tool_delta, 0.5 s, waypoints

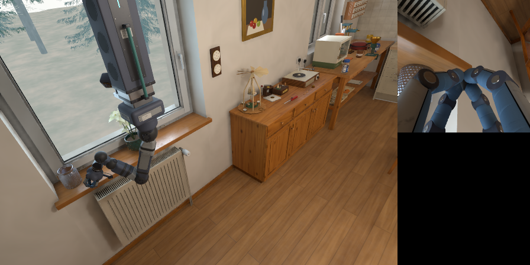R -803 943 969, -57 82 -2, -56 -40 -73, 7, tips 0 -11 147, 10 0 148, 0 13 147, -13 0 147. Base. Camera 1073, -7 55 84, 99 12 0

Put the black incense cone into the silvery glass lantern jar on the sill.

R500500501500500500497t500501500i496500498m500499500r502500500 B501512507
